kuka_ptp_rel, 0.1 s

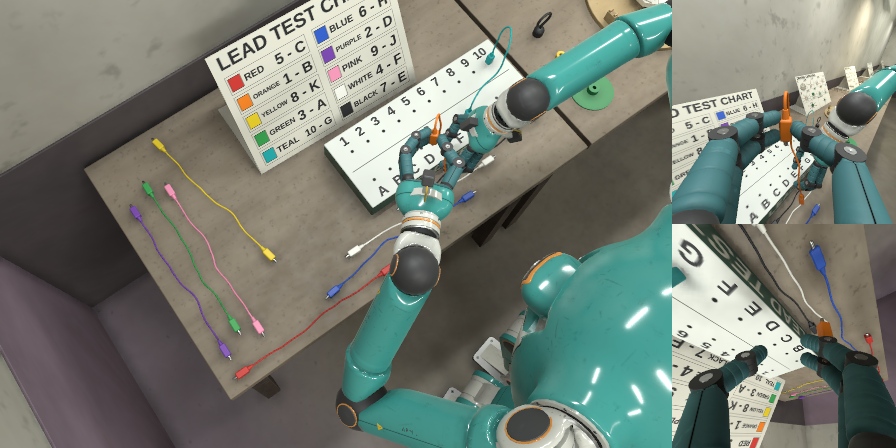R joints 80 77 -70 128 70 -59 -55, 453 -165 127, 34 28 -90, -65 76 0, 36, tips 0 -27 145, 12 26 146, -12 26 147. L joints 56 27 -18 133 49 -63 104, 449 -50 367, 48 -86 -14, -87 -49 0, 8, tips 0 15 145, 12 -11 146, -12 -10 146. Torso joints 455. Base. Camera 267 413 1351, 21 -24 -95, -77 -63 0

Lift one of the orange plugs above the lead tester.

R: PTP_REL {A1 0.02, A2 -0.10, A3 -0.01, A4 -0.08, A5 -0.02, A6 -0.03, A7 0.01}
R: GRIP(35.7)
L: PTP_REL {A1 0.10, A2 -0.05, A3 -0.03, A4 -0.21, A5 0.02, A6 0.06, A7 -0.08}
L: GRIP(0.0)
